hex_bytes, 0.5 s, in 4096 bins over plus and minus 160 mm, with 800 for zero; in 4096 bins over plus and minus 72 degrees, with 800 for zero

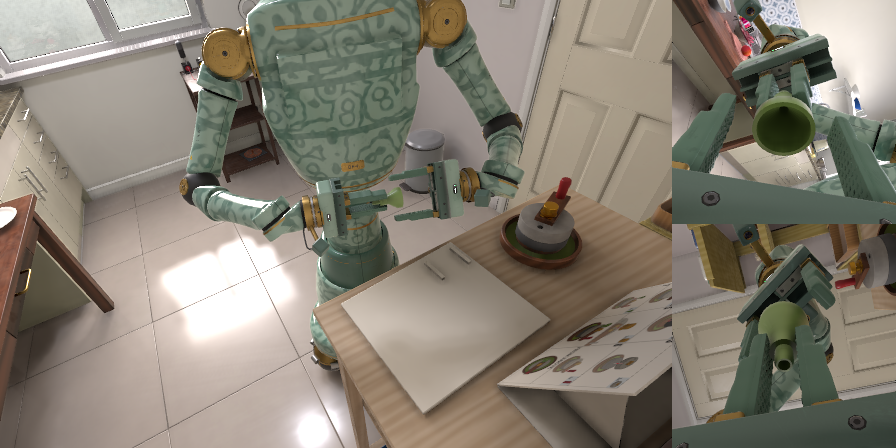R 38 441 563, 99 1 15, -1 100 1, 19. L 74 441 568, -99 0 -15, -8 -84 53, 69. Base. Camera 738, -7 66 75, 99 11 0

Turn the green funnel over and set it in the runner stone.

800800800800800800DA27F8801807800800800A8E800800800
